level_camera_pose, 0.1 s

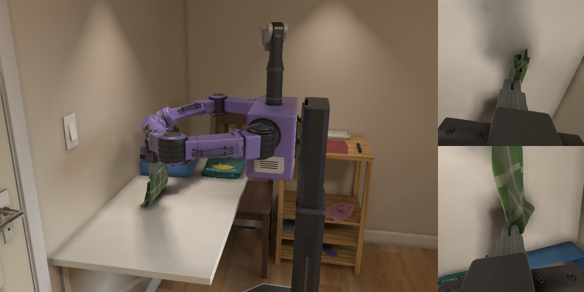R -237 612 1650, -7 100 2, -98 -7 21, 2. L -269 611 1505, -7 100 2, -98 -7 21, 2. Base. Camera 1526, 0 31 95, 100 0 0
R441653662493600502402493521002 L433653626493600502402493521002 B500500500

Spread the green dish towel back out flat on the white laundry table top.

R438648663492600503402492520000 L430648627492600502402492520000
